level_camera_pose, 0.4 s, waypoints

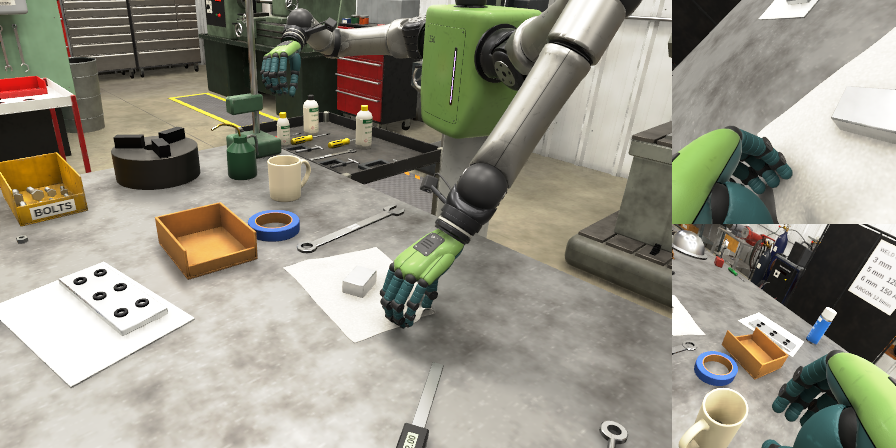R -119 263 1322, 4 93 -37, -45 -32 -84, 25, tips 15 27 124, 21 66 125, 4 67 126, -13 67 121, -28 70 110. L 122 483 697, -1 100 0, 87 1 48, 48, tips 15 -14 124, 21 -77 125, 4 -78 125, -12 -79 122, -28 -80 110. Camera 1398, 0 43 90, 100 -1 0
R470566580504593463455468416025t500500500i500500500m500500500r500500500l500500500 L531621424499600500587501548048t500500500i500500500m500500500r500500500l500500500

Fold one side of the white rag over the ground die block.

Rm500500501 L530622424499600500587501549024t501494500i500508500m500508500r500508500l500505500
